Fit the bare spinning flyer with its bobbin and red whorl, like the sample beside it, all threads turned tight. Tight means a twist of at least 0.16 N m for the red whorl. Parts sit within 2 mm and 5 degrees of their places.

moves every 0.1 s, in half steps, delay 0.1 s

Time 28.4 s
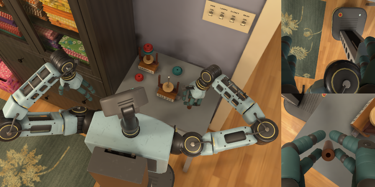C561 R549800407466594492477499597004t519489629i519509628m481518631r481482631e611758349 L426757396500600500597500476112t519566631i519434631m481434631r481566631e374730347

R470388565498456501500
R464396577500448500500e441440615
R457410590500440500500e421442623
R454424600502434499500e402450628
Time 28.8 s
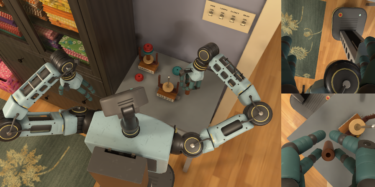C561 R545780417468594484455500589004t519489629i519509628m481518631r481482631e604748366 L426758396500600500597500476112t519566631i519434631m481434631r481566631e374730347

R449442606503428500500e385462626
R448462605501426502500e371468614
R454488590501436502500e380476587
R465508568502452499500e401488562
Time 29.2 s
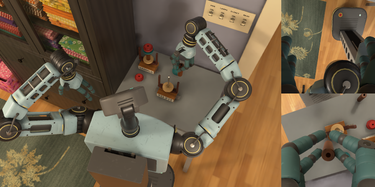C561 R537769435477593472423500564004t519489629i519509628m481518631r481482631e586741387 L426758396500600500597500476112t519566631i519434631m481434631r481566631e374730347

R481512540504472499500
hold
hold
R502500499
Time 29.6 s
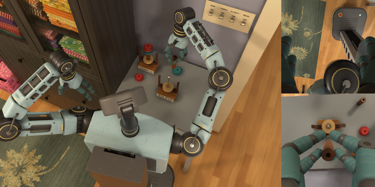C561 R532770444484593468411500546004t519489629i519509628m481518631r481482631e573739395 L426758396500600500597500476112t519566631i519434631m481434631r481566631e374730347

R502500499500500500500
hold
hold
hold
